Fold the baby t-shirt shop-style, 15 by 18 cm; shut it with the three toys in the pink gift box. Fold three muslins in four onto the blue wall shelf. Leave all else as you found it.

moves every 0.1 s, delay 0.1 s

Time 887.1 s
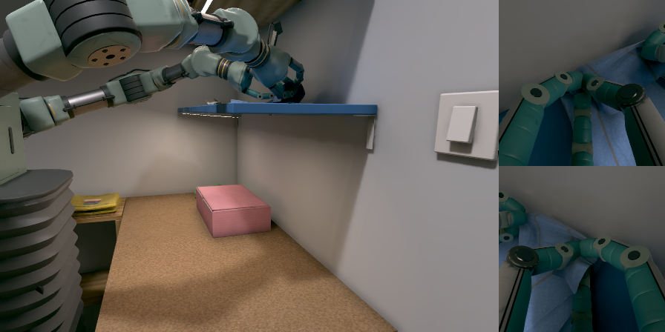C510 R528486453560534572556547431000t500493644i507501643m492505645e449474354 L520486477591534476495453412000t500506648i506498648m491496649e402483516

R502498501
hold
R498499499
hold
hold
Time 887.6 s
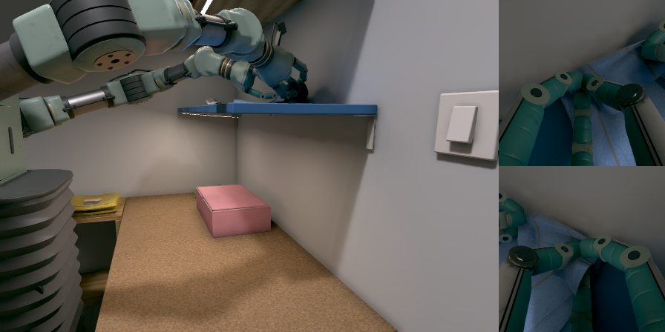C510 R529486454560534572555547431000t500493644i507501643m492505645e449475356 L522486478591534476495453412000t500506648i506498648m491496649e403484515

hold
hold
R497498499
hold
hold
R498499499
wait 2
R496497498 L495497499
R493495497499500500500 L493495498500500501500
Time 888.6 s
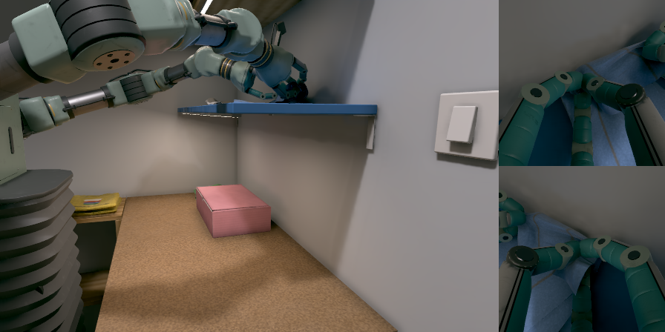C510 R529486453560534572555547431000t500493644i507501643m492505645e449475356 L522486478591534477495453412000t500506648i506498648m491496649e403484515

R488492496498499501500 L488492497501501502500
R484490496497498502500 L485490495501502503500
R482490495497498503500 L482490494501502504500
R481491494496498503500 L481491494501502505500
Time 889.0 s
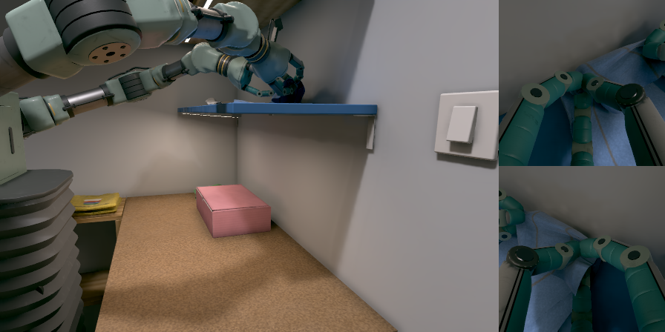C510 R526484452559537572555546431000t500493644i507501643m492505645e448473354 L518484477590537476495454412000t500506648i506498648m491496649e402481516

R480492494496498503500 L480493494502502505500
R480494493496498503500e494490495 L480493494502502504500
R480494493496497503500 L480494494502502505500
R479495493496497503500 L480495494501503505500
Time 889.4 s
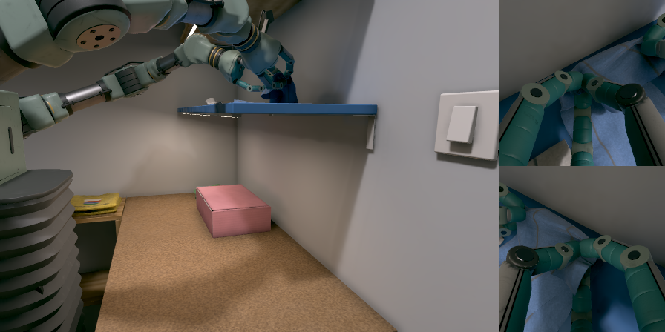C510 R519481450556542571555545430000t500493644i507501643m492505645e446468351 L511481474587542474495455411000t500506648i506498648m491496649e398477517

R480496494496497503500 L480495494501503506500
R481496494495498503500 L481497494502502505500
R485497496496499503500 L485497495502502504500
R489498497497499502500 L489498497501501503500
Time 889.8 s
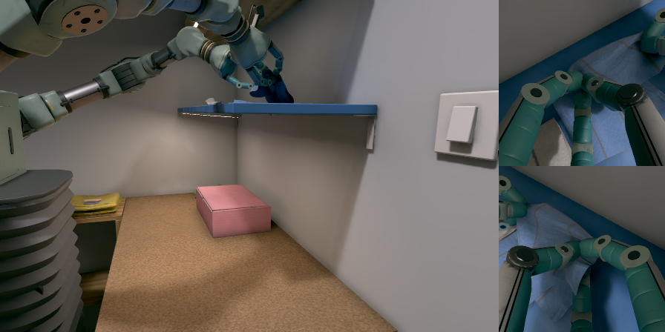C510 R512480448551548571556543430000t500493644i507501643m492505645e443465348 L504480472583549472495456410000t500506648i506498648m491496649e395474519

R494499498
hold
hold
hold
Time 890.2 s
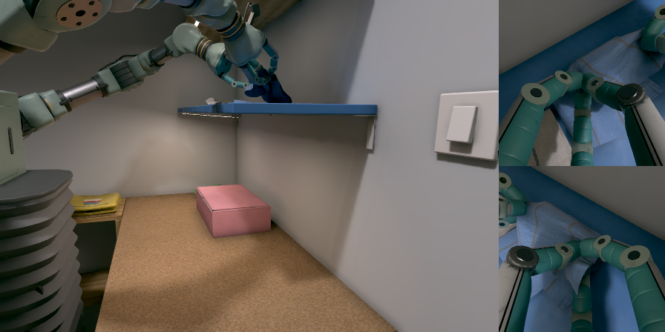C510 R510480447550551570556543429000t500493644i507501643m492505645e442464347 L502480472581551472496457410000t500506648i506498648m491496649e395473519

hold
hold
hold
hold
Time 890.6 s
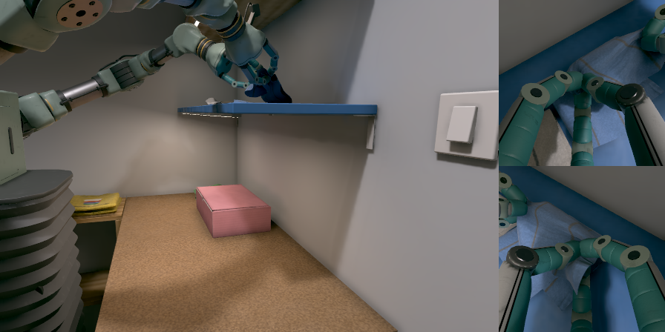C510 R510480447550551570556543429000t500493644i507501643m492505645e442464347 L502480471581551472496457410000t500506648i506498648m491496649e395473519

R497499499500500501500 L497499499
R496499499499500501500 L495499499501500501500
R493499498498500501500 L493499498501500502500
R490499497498500501500 L491499497501500503500
R489500496498500501500 L489500497501500503500
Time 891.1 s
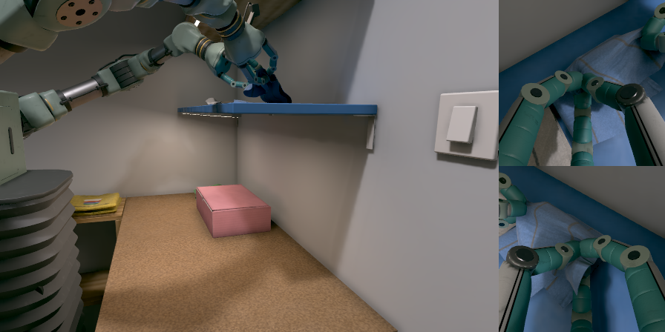C510 R509480447549553569556543429000t500493644i507501643m492505645e442463347 L501480471581552472496458410000t500506648i506498648m491496649e394472519

R488501496498500502500 L488501497501500503500
R488502497498500502500 L488503496
R487503497498500501500 L488503496501500502500
R488505496498500501500 L488504497
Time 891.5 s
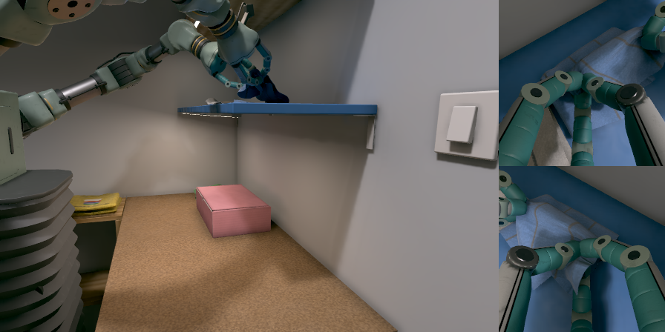C510 R505481446548555568555542427000t500493644i507501643m492505645e441462346 L497481470579556473498458409000t500506648i506498648m491496649e393470520

R488506496 L488505497
R492507497499500501500 L492508497500500502500
R495508499498500501500 L496508499
R499509500 L501509501501500503500
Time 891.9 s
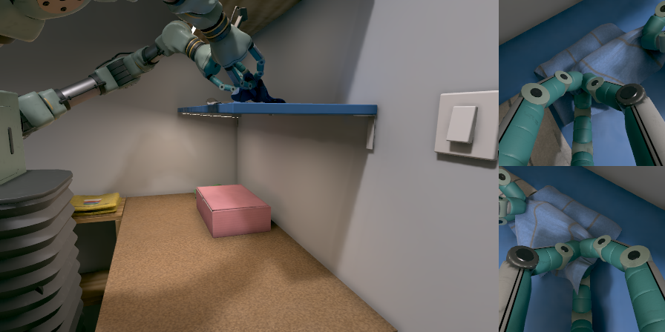C510 R501484444547557567554541427000t500493644i507501643m492505645e440461343 L493483469578557473498459409000t500506648i506498648m491496649e391470521

R501510501497500502500 L504510502501500503500
R502509501 L505509502501500503500
R502507501498500501500 L505508501501500502500
R502506500499500501500 L505506502
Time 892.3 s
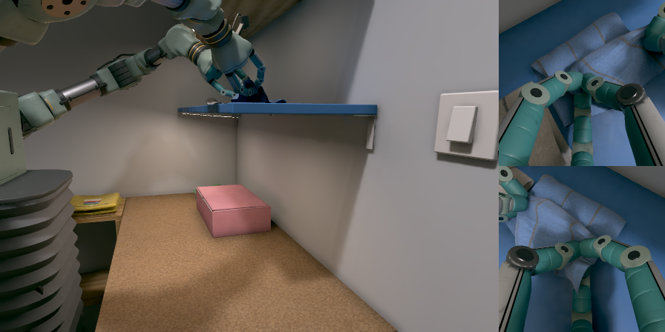C510 R502488445546560565553540425000t500492644i507501643m492504645e441462345 L495488469575560473500460408000t500506648i506498648m491496649e392472521

R502505500499500501500 L505505502501500501500
R502503500 L504503502
R501501501 L502502501
hold
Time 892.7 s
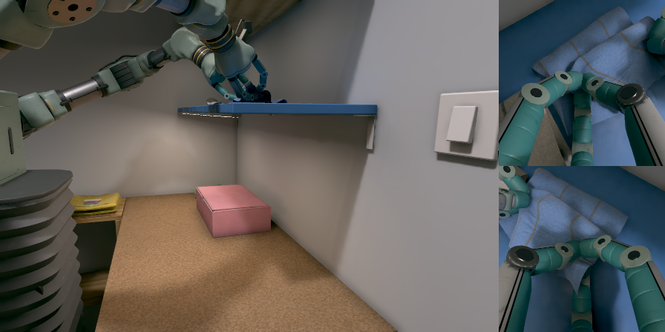C510 R503490445545562565553540425000t500492644i507501643m492504645e442463346 L497490470574562474500461408000t500506648i506498648m491496649e394473519

L499499500
hold
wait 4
R499498500t500515491i479491485m523487483 Lt500476484i471515476m532518474
R499497500t500513492i481492487m521488485 L499498500t500486491i482509487m521511486
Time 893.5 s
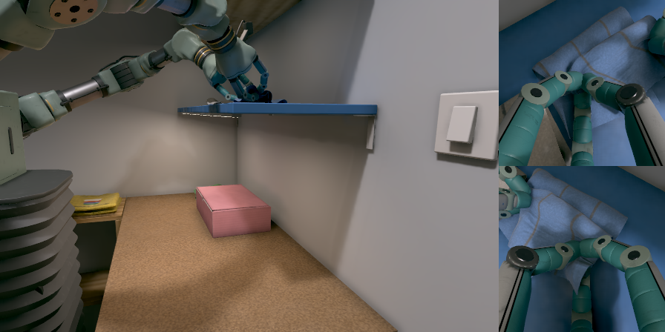C510 R503491445545562564553540425000t500492644i507501643m492504645e442463346 L498491470574562474500461408000t500506648i506498648m491496649e395473519

R499497500t500512493i483494489m519489487 Lt500500497i498500496m505502495
R499497500t500505498i491498496m511494494 L500498499t500505499i503496499m499499498
R499496500t500496501i502505501m499501500 Lt500506499i505495499m499498497
R499496501t500493503i506507503m495503502 Lt500507500i505495500m498497498
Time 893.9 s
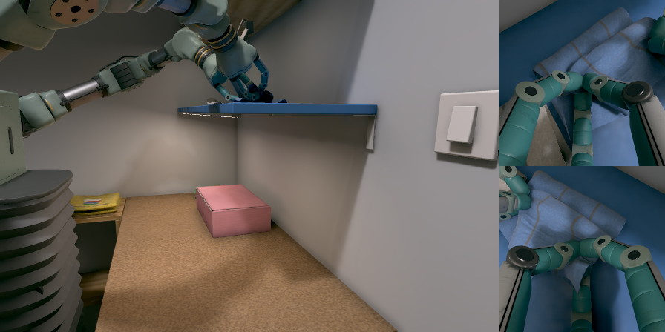C510 R504490445545562564553540425001t500491644i507501644m491505645e442463346 L498490470574562474500461408005t500510646i509495646m490495647e395473519

R499496501t500490502i509509503m493504501 L499498500t500506500i505496500m496497499
R499497500m493504502 L499497500t500503500i503498500
R498497499t500494501i506504501m494503501 Lt500504500i504498500m496498501
R498497498t500497500m497502500 L498496500
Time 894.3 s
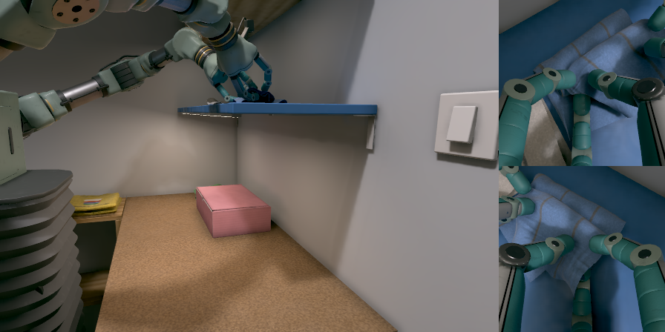C510 R504489446545562564553540425019t500482646i515509647m485509647e442463347 L498490470574562474500461408015t500516646i513492646m487492646e395473519

R498496497t500497500i503501500m497502500 L498496501t500504500i504498500m496498500
R498497497 L498495502m497498500
R498497495t500496500i504502500m496502500 L497495503t500504500i504498500m496498500
R497497493 L496494503
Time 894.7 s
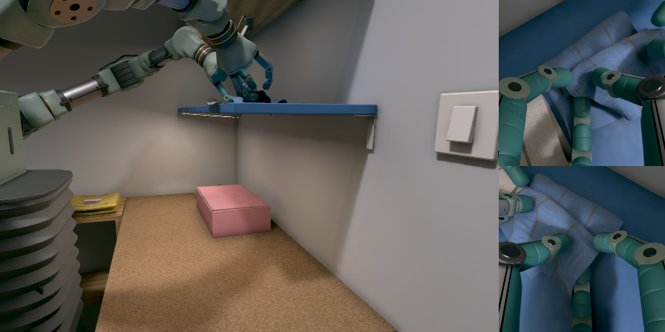C510 R504488445545562564553540425026t500479647i518510647m482511647e441463346 L498489471574562474500461408023t500520646i517490646m483490646e395472519

R495497490t500496500i504502500m496502500 L495493503m497498500
R492497487 L493491502
R491498486t500497500i502501500 L491490501
R491497489 L490489499500499499500
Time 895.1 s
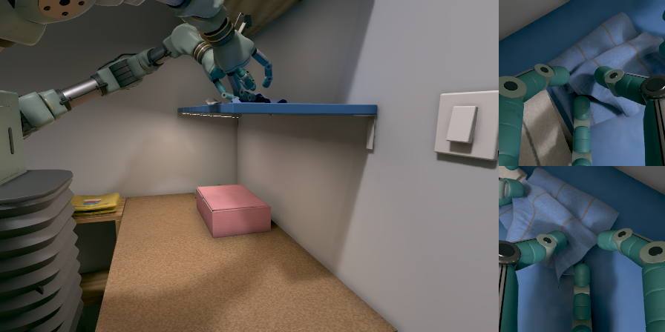C510 R502488441545561564553540425035t500474647i522513647m478513647e440462343 L497487472574562474500461408029t500522646i519489646m480488646e394471519

R492497492499501500500t500498500i502501500m498501500 L490488498499499498500
R492496495 L489488498499498498500
R492496496498502501500t500499500m498501500 L488488498499498497500e493493503
R491496496i501501500 L487488497499497496500
